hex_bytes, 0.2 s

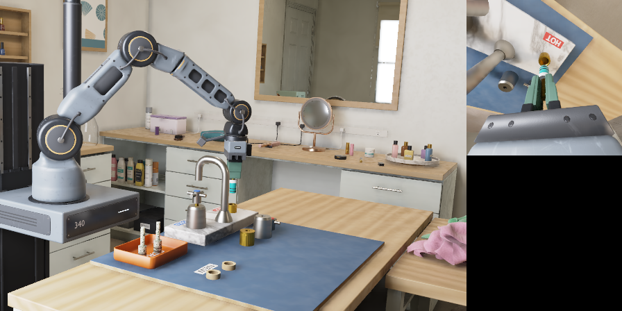R 17 311 1650, 0 100 0, -15 0 99, 9. Base. Camera 470, 1 15 99, 100 -5 0

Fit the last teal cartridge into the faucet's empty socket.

804804810800800800FFF800800800
